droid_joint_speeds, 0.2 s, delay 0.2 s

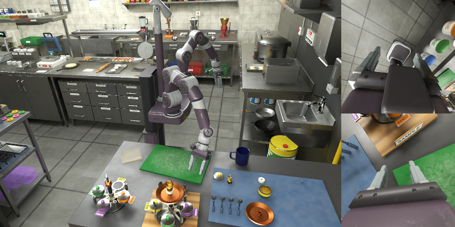R joints 41 3 81 69 -65 33 -52, 259 -510 99, -20 -49 -85, -93 38 0, 58. L joints 46 2 31 111 21 35 -43, 318 388 233, 18 -10 -98, 32 -93 16, 94. Torso joints 822. Base. Camera 404 -1511 1041, -23 84 -50, 97 24 -5

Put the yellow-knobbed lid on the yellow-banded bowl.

[-0.63, 0.39, -0.16, -0.29, 0.10, 0.21, 0.10, 0.38, 0.00, 0.00, 0.00, 0.00, 0.00, 0.00, 0.00, 0.00, 0.000, 0.000, 0.000, 0.00]
